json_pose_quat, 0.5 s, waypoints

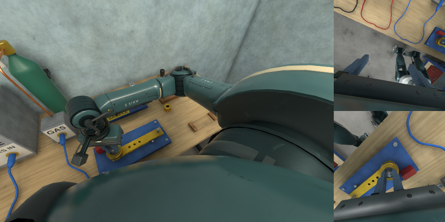R 360 -29 70, 0 0 -100, 60 80 0, 17. L 259 326 326, 0 0 -100, 0 -100 0, 110. Base. Head -41 50. Camera 87 -51 511, 49 -42 -77, -66 -76 0
{"right": {"position": [0.360, -0.029, 0.070], "rotation": [0.001, -0.315, -0.949, -0.002], "gripper": 0.017}, "left": {"position": [0.259, 0.326, 0.326], "rotation": [0.000, 1.000, 0.001, 0.001], "gripper": 0.110}, "base": [0.000, 0.000, 0.000], "head": [-0.715, 0.873]}

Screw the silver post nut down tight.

{"right": {"position": [0.359, -0.028, 0.070], "rotation": [0.000, -0.296, -0.955, -0.002], "gripper": 0.006}, "left": {"position": [0.259, 0.327, 0.326]}}
